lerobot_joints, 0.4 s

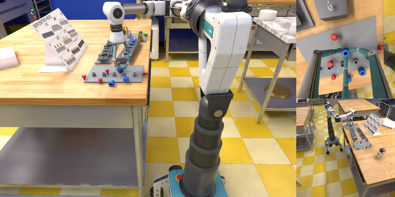R joints 39 81 -35 113 -96 95 77, 398 -390 933, 0 0 -100, -65 76 0, 26, tips 0 -18 200, 17 10 200, -18 11 200. Torso joints 361. Base. Camera 280 666 1438, -2 -83 -56, -100 4 -2
{"j1.pos": 38.8, "j2.pos": 80.9, "j3.pos": -35.2, "j4.pos": 112.6, "j5.pos": -96.3, "j6.pos": 94.8, "j7.pos": 77.3, "grip.pos": 15, "thumb_x.pos": 0.0, "thumb_y.pos": -18.4, "thumb_z.pos": 199.8, "index_x.pos": 16.7, "index_y.pos": 10.0, "index_z.pos": 199.7, "middle_x.pos": -17.7, "middle_y.pos": 10.6, "middle_z.pos": 199.6, "t1.pos": 360.7, "forward.pos": 0.0, "left.pos": 0.0, "turn_left.pos": 0.0}

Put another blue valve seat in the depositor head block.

{"j1.pos": 39.3, "j2.pos": 81.1, "j3.pos": -34.9, "j4.pos": 112.8, "j5.pos": -95.8, "j6.pos": 95.4, "j7.pos": 77.4, "grip.pos": 5, "thumb_x.pos": 0.0, "thumb_y.pos": -8.5, "thumb_z.pos": 196.7, "index_x.pos": 5.3, "index_y.pos": 2.9, "index_z.pos": 195.6, "middle_x.pos": -4.2, "middle_y.pos": 3.2, "middle_z.pos": 195.5, "t1.pos": 360.7, "forward.pos": 0.0, "left.pos": 0.0, "turn_left.pos": 0.0}
